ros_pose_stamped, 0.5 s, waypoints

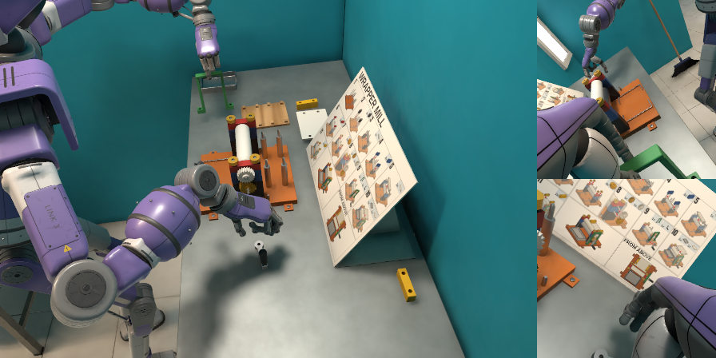R 416 -325 74, 0 1 -100, 95 -33 -1, 50, tips 15 14 124, 24 79 125, 6 79 125, -10 40 66. L 506 207 180, 0 0 -100, 25 97 0, 4, tips 15 -31 124, 16 -56 126, 6 -45 63, -10 -43 55. Base. Camera 226 -927 878, 25 66 -71, 90 -42 -7
right_pose: {position: {x: 0.4156, y: -0.3245, z: 0.0736}, orientation: {x: -0.814, y: -0.580, z: 0.000, w: 0.003}}
right_gripper: {position: 0.0503}
right_thumb: {thumb_x: 0.0151, thumb_y: 0.0139, thumb_z: 0.1242}
right_index: {index_x: 0.0243, index_y: 0.0790, index_z: 0.1253}
right_middle: {middle_x: 0.0064, middle_y: 0.0794, middle_z: 0.1253}
right_ring: {ring_x: -0.0099, ring_y: 0.0403, ring_z: 0.0656}
left_pose: {position: {x: 0.5057, y: 0.2069, z: 0.1798}, orientation: {x: 0.127, y: 0.992, z: -0.001, w: 0.001}}
left_gripper: {position: 0.0042}
left_thumb: {thumb_x: 0.0148, thumb_y: -0.0312, thumb_z: 0.1240}
left_index: {index_x: 0.0160, index_y: -0.0558, index_z: 0.1256}
left_middle: {middle_x: 0.0065, middle_y: -0.0451, middle_z: 0.0631}
left_ring: {ring_x: -0.0099, ring_y: -0.0432, ring_z: 0.0554}
base: {forward: 0.0000, left: 0.0000, turn_left: 0.000}

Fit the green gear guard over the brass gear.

right_pose: {position: {x: 0.4154, y: -0.3247, z: 0.0736}, orientation: {x: -0.814, y: -0.580, z: 0.000, w: 0.003}}
right_gripper: {position: 0.0505}
right_thumb: {thumb_x: 0.0145, thumb_y: 0.0132, thumb_z: 0.1242}
right_index: {index_x: 0.0245, index_y: 0.0797, index_z: 0.1253}
right_middle: {middle_x: 0.0064, middle_y: 0.0793, middle_z: 0.1253}
right_ring: {ring_x: -0.0099, ring_y: 0.0407, ring_z: 0.0659}
left_pose: {position: {x: 0.4878, y: 0.0787, z: 0.2984}, orientation: {x: 0.133, y: 0.991, z: -0.002, w: -0.002}}
left_gripper: {position: 0.0000}
left_thumb: {thumb_x: 0.0189, thumb_y: -0.0597, thumb_z: 0.1123}
left_index: {index_x: 0.0218, index_y: -0.0277, index_z: 0.1116}
left_middle: {middle_x: 0.0065, middle_y: -0.0451, middle_z: 0.0630}
left_ring: {ring_x: -0.0099, ring_y: -0.0424, ring_z: 0.0560}
base: {forward: 0.0001, left: 0.0001, turn_left: 0.000}
